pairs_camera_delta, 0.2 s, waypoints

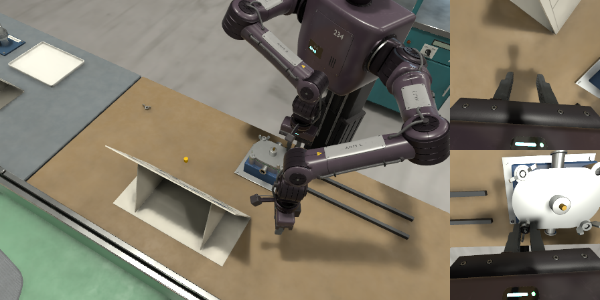R 233 -3 1259, -5 62 79, -89 -38 24, 15. L 161 223 1106, -5 61 79, 4 -79 62, 40. Base. Camera 1088, 5 -62 -78

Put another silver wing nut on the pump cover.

R: position x=+0 y=-2 z=-2 rotation rx=+0.1 ry=-0.2 rz=-0.3 grip=+28 | L: position x=+0 y=+0 z=+0 rotation rx=-0.1 ry=+0.0 rz=+0.0 | base forward=+0 left=+0 turn_left=+0.0
